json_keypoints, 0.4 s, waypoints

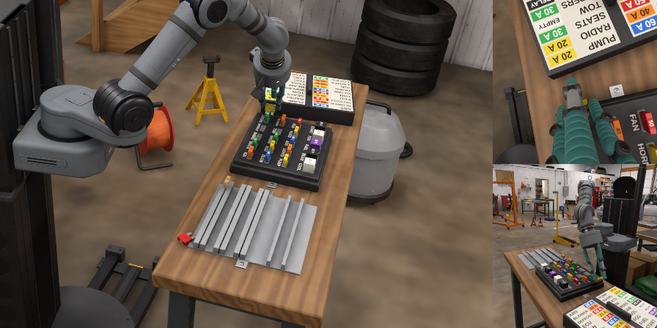R 528 354 70, 8 49 -87, 92 29 25, 35. Base. Camera 499 -1274 927, -1 83 -55, 99 8 11
{"arm": {"points": [518.5, 294.5, 174.2, 502.6, 345.7, 63.3, 553.7, 361.8, 77.2]}, "base": [0.0, 0.0, 0.000]}

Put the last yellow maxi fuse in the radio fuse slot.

{"arm": {"points": [515.1, 280.6, 197.1, 505.2, 331.8, 86.6, 547.7, 343.6, 97.7]}}
